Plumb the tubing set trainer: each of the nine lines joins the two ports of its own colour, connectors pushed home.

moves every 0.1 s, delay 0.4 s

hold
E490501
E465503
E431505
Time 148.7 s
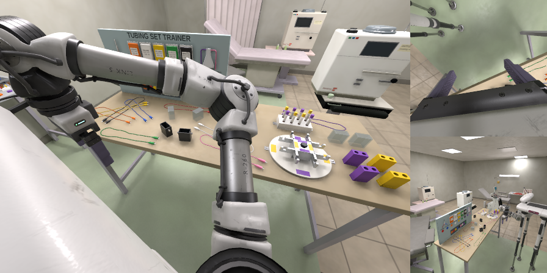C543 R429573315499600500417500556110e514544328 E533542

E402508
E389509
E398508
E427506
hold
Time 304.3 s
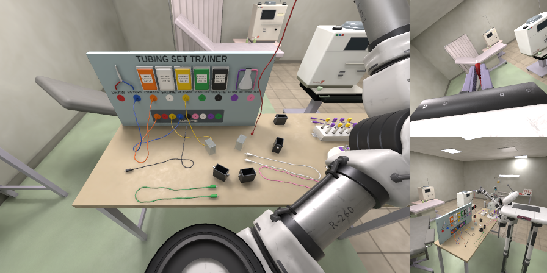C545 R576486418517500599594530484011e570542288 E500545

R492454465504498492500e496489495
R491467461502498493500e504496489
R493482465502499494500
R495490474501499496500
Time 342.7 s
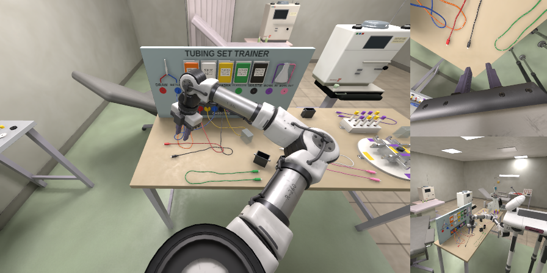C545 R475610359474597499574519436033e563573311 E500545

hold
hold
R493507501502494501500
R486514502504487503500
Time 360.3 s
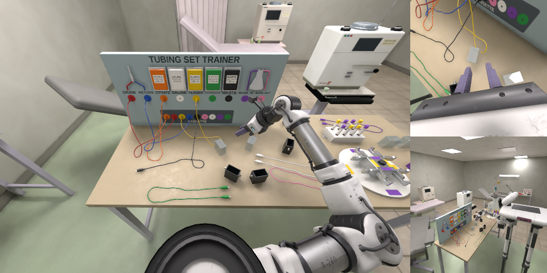C545 R542621373450580532556502583033e584600269 E500545

R545532484503488503500
R535533488502492502500
R521529493501496501500
R509524498
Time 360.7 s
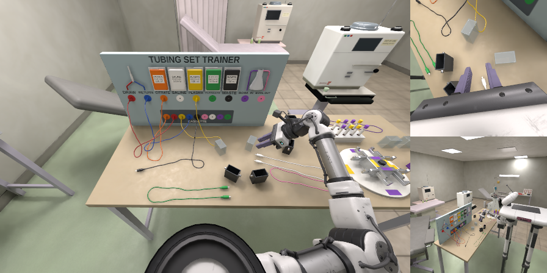C545 R564632365439576523537501593033e583606264 E500545

R501514500
R500506500500500499500
hold
R500500500
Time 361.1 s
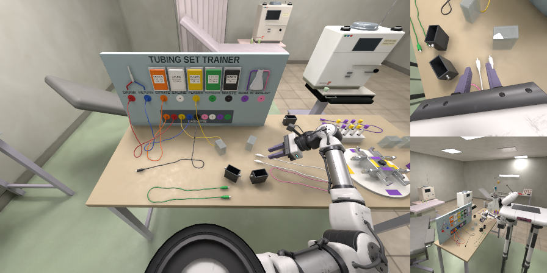C545 R573644361436574520530500595033e582610265 E500545

hold
hold
R492507501
R484515502500501500500
R479523503500502500500
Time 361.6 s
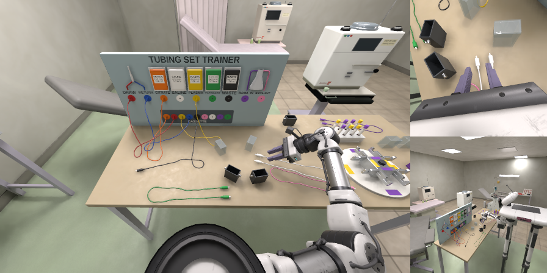C545 R573646361436574520530500595033e582611264 E500545

R482525502500502500500
R488524501
R495519501
R499511500
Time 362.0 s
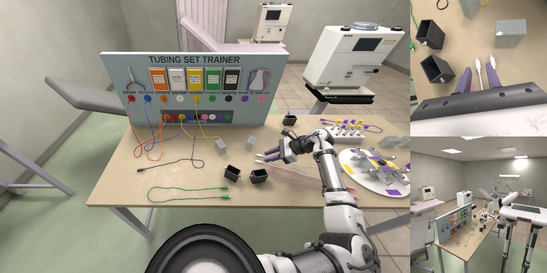C545 R568651362436574521531500595033e580614263 E500545

hold
hold
hold
hold
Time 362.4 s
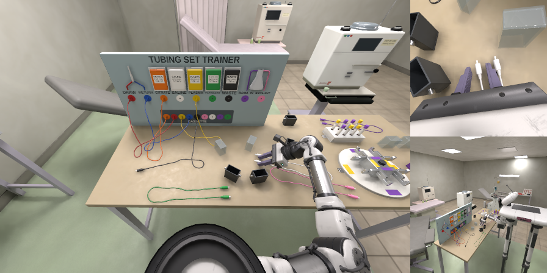C545 R565658362436574521532500595033e579618263 E500545

R500501500500500500468
hold
hold
hold
R501501501
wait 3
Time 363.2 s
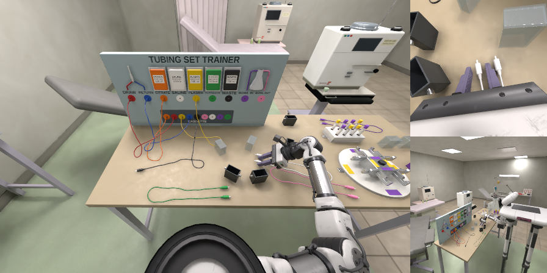C545 R565658362436574521532500595023e579619263 E500545

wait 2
R500484500
R500466500
R503447500500501499500
R504440499
R507435499
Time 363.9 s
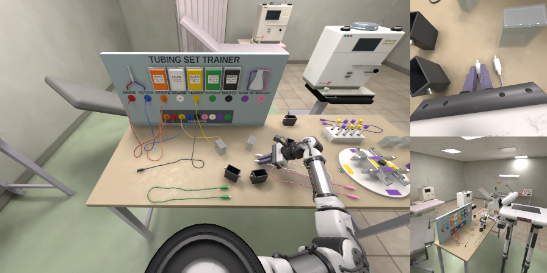C545 R565658362436574521532500595010e579619263 E500545

R509434499499501500500
R512434498
R513434498499502499500
R513435498500503499500
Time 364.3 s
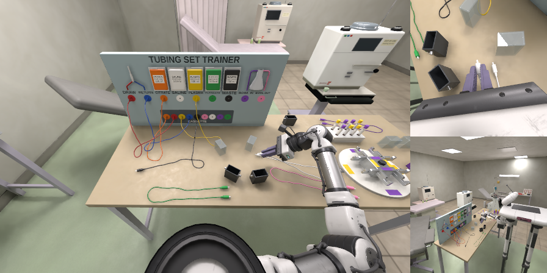C545 R567637362437575522533500594010e583607263 E500545

R512434499500503499500
R511435499500503499500
R510434500501504499500
R509434500505505499500
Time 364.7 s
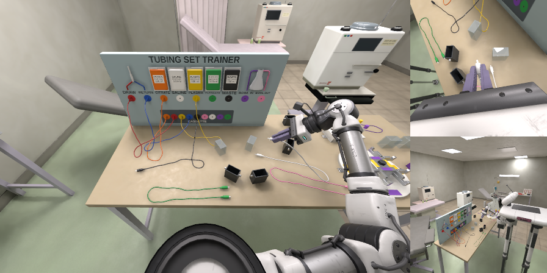C545 R572610361439576523535501594010e586592265 E500545

R507433501510504499500
R506433502516504499500
R505432503520504500500
R505431503522505500500
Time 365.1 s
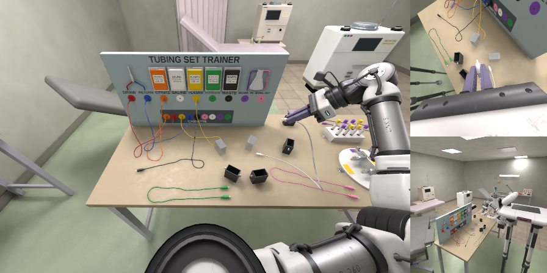C545 R576584361441576527540499592010e586576268 E500545

R505430503523505500500
R505430503523504501500
R505430503523504502500
R504430503523504502500
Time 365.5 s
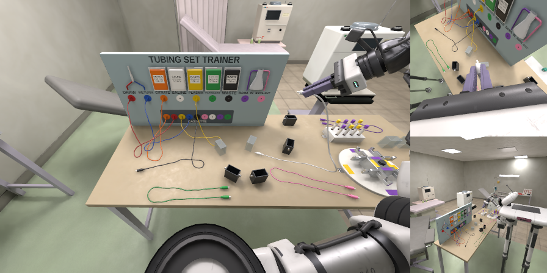C545 R579560362444570543545482588010e586569267 E500545

R504429502523504502500
R504428502523504502500
R505428502523504503500
R505428501523504503500
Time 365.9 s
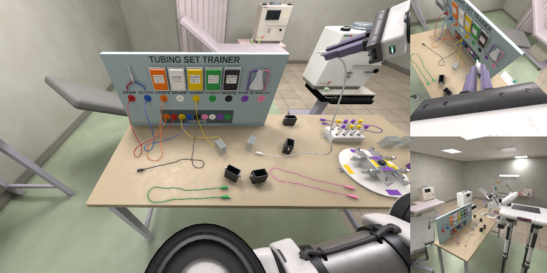C545 R581531363446552566550456575010e585563265 E500545

R505428500524503503500
R504427500524503504500
R502428499523503504500
R497429498517503504500
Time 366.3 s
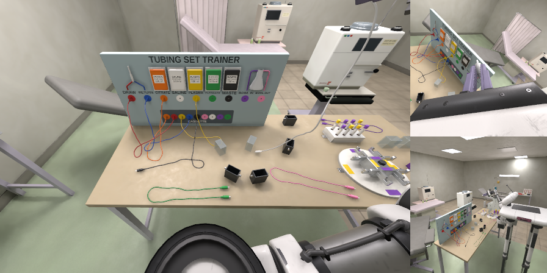C545 R583502364450527582555437555010e583556267 E500545

R488433495511502504500
R472444492505502505500
R458459490502503505500
R446479490500503504500
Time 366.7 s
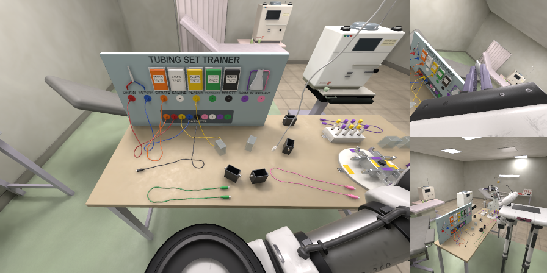C545 R585470363453494588561425527010e577544273 E500545

R439494489500502504500
R435503490500501504500
R434505490499501504500e507505481
R433505491499501504500e503502491
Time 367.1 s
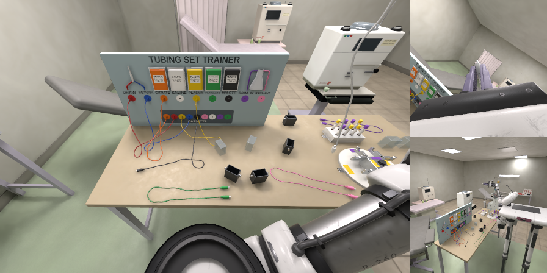C545 R576450361456486589566427521010e573536272 E500545

R433504491499501504500e499500501
R434503493500501504500e496497509
R434502493500502504500e493493515
R434501493500502504500e490491521
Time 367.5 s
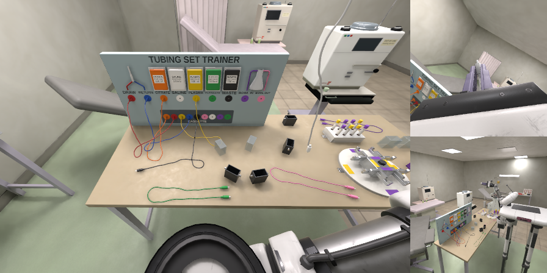C545 R547449356460484590571432519010e577539263 E500545

R434502492500501505500e487489527
R435501493500501505500e483485526
R434501493500502504500e478482528
R434501493500502504500e472482536
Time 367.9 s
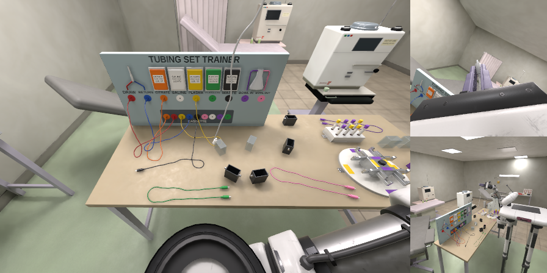C545 R520450353464481591575436517010e575536268 E500545

R434501492500501505500e464485549
R435501493501501505500e456488556
R436501492501502504500e446489557
R436500492501502504500e438490554
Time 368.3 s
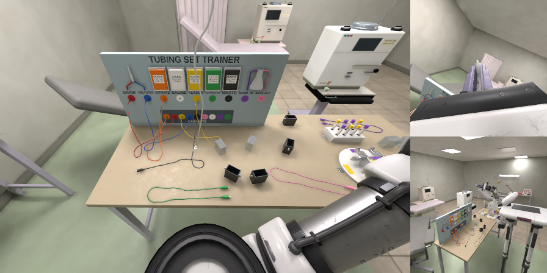C545 R497450351466479592578440515010e569532277 E500545

R436499491501501505500e432492549
R439500493501501505500e432494539
R443501493501501504500e435495529
R450502494500501503500e442497521
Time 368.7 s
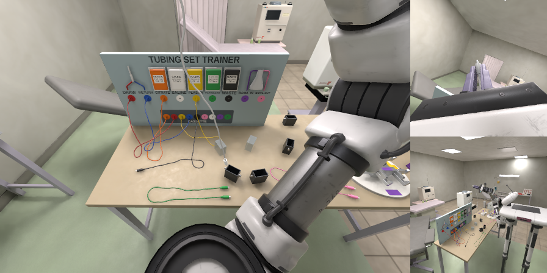C545 R470450348469477592582445514010e552526297 E500545

R456504494500501503500e449499516
R463506495501501503500e459501511
R469507496e468502507
R476507498500500502500e477502505
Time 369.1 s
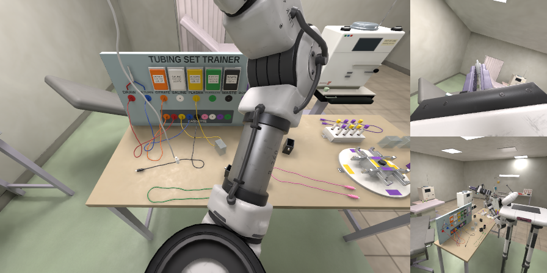C545 R445450346473475593586450512010e526523314 E500545

R481507498e483501503
R489505499500500501500
hold
hold
